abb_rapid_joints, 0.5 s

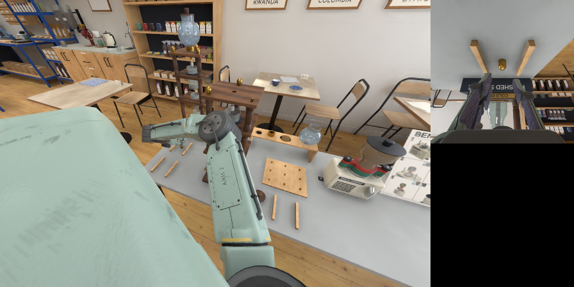R joints -49 105 -122 74 67 -71 -73, 490 678 62, 64 30 -71, -43 90 0, 42. Torso joints 619. Base. Head 48 42. Camera 212 62 615, 50 55 -67, 74 -67 0
MoveAbsJ [-48.9,105.2,-121.9,74.4,67.0,-71.3,-73.0], vmax, fine, tool0;
g_MoveTo 41.6;
Set_torso [618.5];
Set_base [0.0,0.0,0.0];
Set_head [47.7,41.8];

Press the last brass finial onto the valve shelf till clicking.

MoveAbsJ [-49.7,103.3,-123.9,73.4,65.9,-69.7,-71.4], vmax, fine, tool0;
g_MoveTo 31.6;
Set_base [0.2,0.1,0.0];
Set_head [47.6,41.8];
